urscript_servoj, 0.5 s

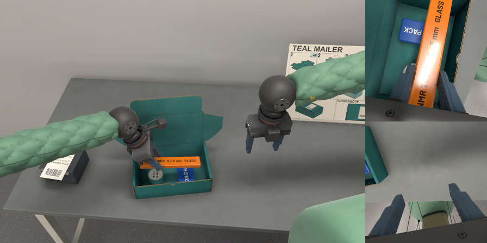R joints 109 46 -116 130 -88 72 -93, 576 -139 218, 0 0 -100, -10 -100 0, 70. L joints 92 54 -109 117 97 -55 -39, 663 161 122, -4 -40 -92, -99 11 0, 35. Torso joints 691. Base. Camera 69 196 933, 67 -13 -73, -21 -98 -1
servoj([1.9057, 0.7959, -2.0172, 2.2724, -1.5280, 1.2637, -1.6253]) # right
rq_move(94) # right
servoj([1.6024, 0.9359, -1.8987, 2.0403, 1.7004, -0.9538, -0.6730]) # left
rq_move(173) # left
set_torso([0.691])
set_base([0.000, 0.000, 0.0000])

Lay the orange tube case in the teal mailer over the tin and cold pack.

servoj([1.9049, 0.7208, -1.9735, 2.2034, -1.4768, 1.2791, -1.6247]) # right
servoj([1.5282, 0.9368, -1.8851, 1.9944, 1.7155, -0.8871, -0.7381]) # left
rq_move(182) # left
set_base([0.000, 0.000, 0.0002])
